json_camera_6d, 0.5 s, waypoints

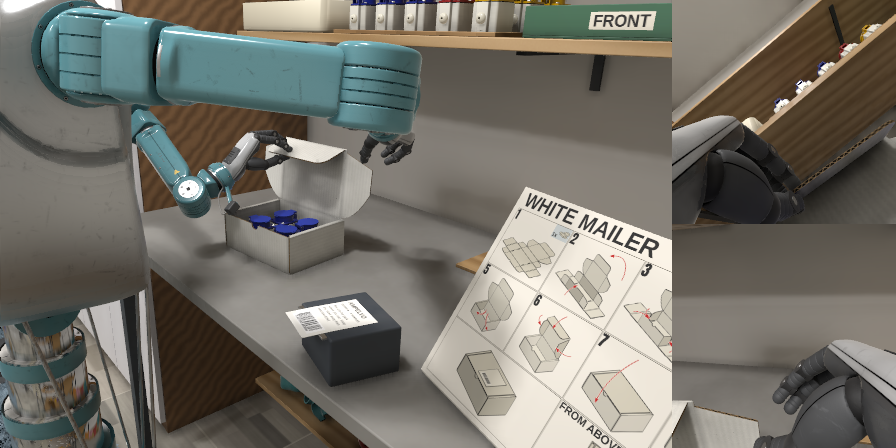R 79 -132 1078, -36 46 81, 85 -18 49, 35, tips 15 22 124, 21 72 125, 4 72 126. L -112 -156 1208, 82 -3 57, -14 96 25, 1, tips 15 -40 124, 21 -55 125, 4 -58 127. Base. Camera 1269, 2 -94 -33
{"right": {"position": [0.079, -0.132, 1.078], "rotation": [-0.371, -0.868, 0.331, 0.854, -0.179, 0.489], "gripper": 0.035, "thumb": [0.015, 0.022, 0.124], "index": [0.021, 0.072, 0.125], "middle": [0.004, 0.072, 0.126]}, "left": {"position": [-0.112, -0.156, 1.208], "rotation": [0.558, 0.286, -0.779, -0.142, 0.958, 0.251], "gripper": 0.001, "thumb": [0.015, -0.040, 0.124], "index": [0.021, -0.055, 0.125], "middle": [0.004, -0.058, 0.127]}, "base": [0.000, 0.000, 0.000]}

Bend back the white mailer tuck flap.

{"right": {"position": [0.079, -0.132, 1.078], "rotation": [-0.371, -0.868, 0.331, 0.854, -0.178, 0.489], "gripper": 0.036, "thumb": [0.015, 0.021, 0.125], "index": [0.021, 0.072, 0.126], "middle": [0.004, 0.072, 0.126]}, "left": {"position": [-0.153, -0.176, 1.188], "rotation": [0.554, 0.222, -0.802, -0.309, 0.950, 0.050], "gripper": 0.010, "thumb": [0.015, -0.034, 0.124], "index": [0.022, -0.061, 0.126], "middle": [0.003, -0.063, 0.127]}, "base": [0.000, 0.000, 0.000]}
